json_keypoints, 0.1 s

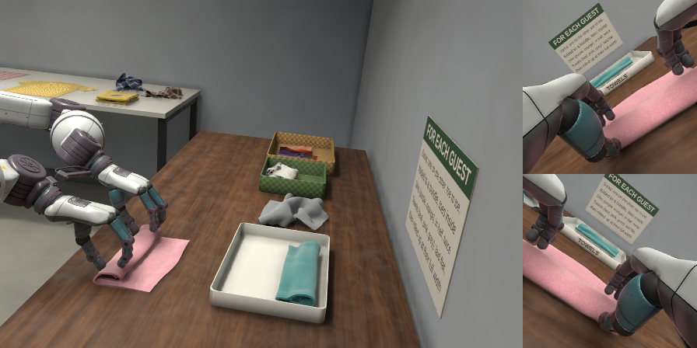R 815 -22 844, 36 -1 -93, 93 5 36, 34, tips 21 31 153, 30 85 155, 6 85 154. L 821 157 842, 35 -1 -94, -93 9 -35, 35, tips 21 -30 153, 30 -86 154, 6 -85 154. Base. Camera 1219 -923 1402, -10 94 -33, 99 14 9
{"right": {"points": [772.0, -20.8, 955.5, 789.8, -23.6, 833.8, 840.6, -21.2, 853.3], "thumb": [21.0, 30.6, 153.1], "index": [30.0, 85.4, 154.5], "middle": [5.8, 85.5, 154.3]}, "left": {"points": [778.8, 158.8, 954.5, 795.4, 159.7, 832.6, 846.6, 154.7, 851.9], "thumb": [21.3, -30.2, 153.1], "index": [29.9, -86.0, 154.4], "middle": [5.5, -85.3, 154.1]}, "base": [0.0, 0.0, 0.000]}

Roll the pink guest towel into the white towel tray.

{"right": {"points": [772.1, -20.9, 946.6, 789.7, -23.6, 824.8, 840.7, -21.2, 844.4], "thumb": [21.1, 30.8, 153.4]}, "left": {"points": [778.9, 158.7, 945.6, 795.4, 159.7, 823.6, 846.6, 154.7, 842.9], "thumb": [21.2, -30.9, 153.3], "index": [29.8, -86.1, 154.4], "middle": [5.6, -85.3, 154.1]}, "base": [0.2, 0.0, 0.000]}
